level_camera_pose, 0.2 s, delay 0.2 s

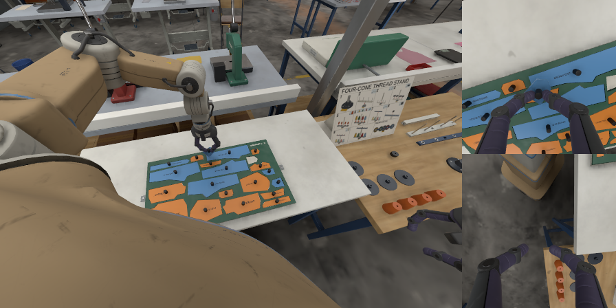R 461 424 36, 0 100 0, -8 0 100, 34, tips 0 -26 146, 0 25 146. L -95 529 377, 2 100 0, 100 -2 -3, 9, tips 0 12 146, 0 -13 146. Base. Head 28 56. Camera 604, 0 83 56, 100 0 0
R615606259500600500492500600034t500500500i500500500 L476632344502600500600498497009t500500500i500500500 B500500500 E500500

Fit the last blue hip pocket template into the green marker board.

R615606259499600500492500600034i500501500 L509632342504600499590496456000t500493497i500510496
